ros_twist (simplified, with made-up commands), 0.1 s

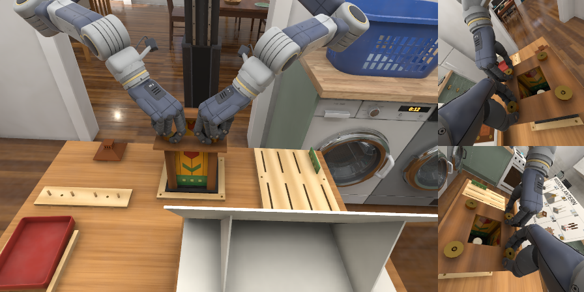R 502 -53 188, 0 -1 -100, 41 91 -1, 18, tips 16 30 124, 24 63 125, 6 64 125, -10 40 59, -21 40 53. L 503 59 187, 0 1 -100, -27 96 1, 18, tips 15 -31 124, 24 -65 125, 6 -64 125, -10 -40 60, -21 -40 55. Base. Camera 973 46 577, -74 4 -67, 0 100 6

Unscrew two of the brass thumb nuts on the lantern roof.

right_twist: {linear: {x: 0.000, y: 0.000, z: 0.000}, angular: {x: 0.04, y: -0.01, z: 1.69}}
right_gripper: {position: 0.004}
right_thumb: {thumb_x: 0.000, thumb_y: 0.000, thumb_z: 0.000}
right_index: {index_x: 0.000, index_y: 0.000, index_z: 0.000}
right_middle: {middle_x: 0.000, middle_y: 0.000, middle_z: 0.000}
right_ring: {ring_x: 0.000, ring_y: 0.008, ring_z: -0.014}
right_little: {little_x: 0.000, little_y: 0.000, little_z: 0.000}
left_twist: {linear: {x: 0.002, y: -0.002, z: 0.003}, angular: {x: 0.03, y: 0.00, z: 1.69}}
left_gripper: {position: 0.004}
left_thumb: {thumb_x: 0.000, thumb_y: 0.000, thumb_z: 0.000}
left_index: {index_x: 0.000, index_y: 0.000, index_z: 0.000}
left_middle: {middle_x: 0.000, middle_y: 0.000, middle_z: 0.000}
left_ring: {ring_x: 0.000, ring_y: 0.000, ring_z: 0.000}
left_little: {little_x: -0.004, little_y: -0.010, little_z: -0.014}
cmd_vel: {linear: {x: 0.000, y: 0.000}, angular: {z: 0.00}}
